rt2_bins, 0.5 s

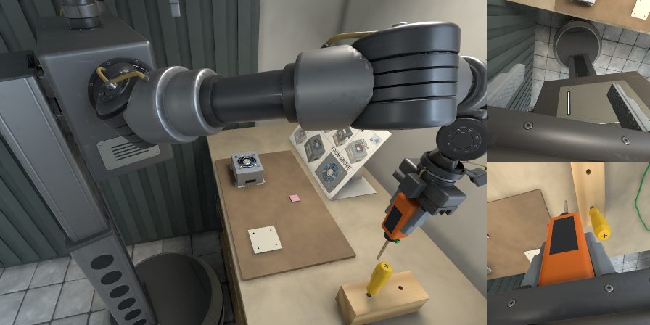R 477 -565 265, -16 7 -98, -34 -94 -1, 42. L 270 58 593, 0 0 -100, -35 -94 0, 110. Base. Camera 1 -700 703, 42 66 -62, 85 -53 1

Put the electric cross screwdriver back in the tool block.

0 136 80 116 128 128 126 186 128 128 128 128 128 128 0 128 128 128
